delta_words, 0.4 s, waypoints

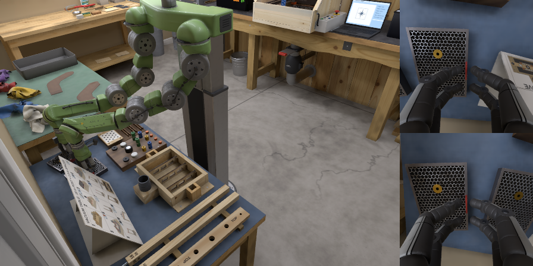R -745 928 1124, 0 100 0, 84 0 -55, 12, tips 19 -14 147, 18 14 146, -18 14 146, -18 -14 146. L -609 927 993, 1 100 0, 72 0 -69, 13, tips 18 14 147, 18 -14 147, -18 -14 147, -18 14 147. Base. Camera 1663, -4 60 80, 100 6 0

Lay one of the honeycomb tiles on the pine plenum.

R left 1 down 35 near 1 tipaway 0t500499499i500500500m500500500r500500500 L left 1 down 37 tipaway 0 open 1i500500500m500500500r500500500 B500500500
